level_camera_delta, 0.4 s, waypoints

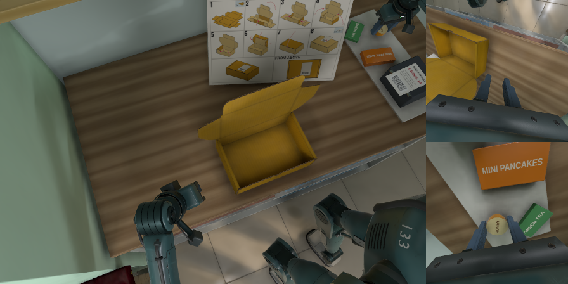R 588 936 746, -3 99 10, -97 -1 -24, 43. L -52 809 153, 26 88 40, -86 40 -32, 26. Base. Camera 1793, 0 94 33, 100 0 0

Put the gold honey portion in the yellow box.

R489413482500498500499 L500500499 B500500500
